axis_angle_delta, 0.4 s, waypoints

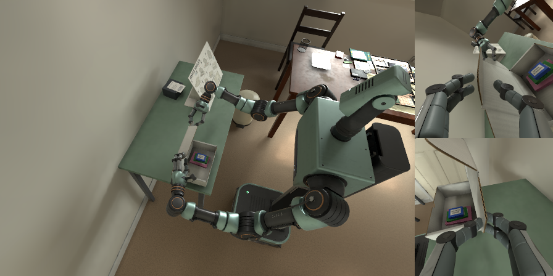R 634 -161 965, 18 78 -60, 97 -22 1, 0, tips 0 -9 145, 12 5 146, -12 6 146. L 603 97 1042, 21 -97 -13, -46 2 -89, 33, tips 0 26 146, 12 -25 146, -12 -24 146. Base. Camera 416 488 1906, 10 -53 -84, -96 -27 5

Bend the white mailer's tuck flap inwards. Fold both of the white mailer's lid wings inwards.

right position: 0.0 0.0 0.0; rotation: -0.41 -0.91 -0.11 0.1; thumb: 0.0 2.0 -1.1; index: 0.0 -1.8 -1.0; middle: 0.0 -1.6 -0.8
left position: 0.1 8.3 -0.5; rotation: 0.19 0.91 0.36 24.7; gripper: 3.3; thumb: 0.0 0.0 0.0; index: 0.0 0.0 0.0; middle: 0.0 0.0 0.0
base: 0.0 0.0 0.0
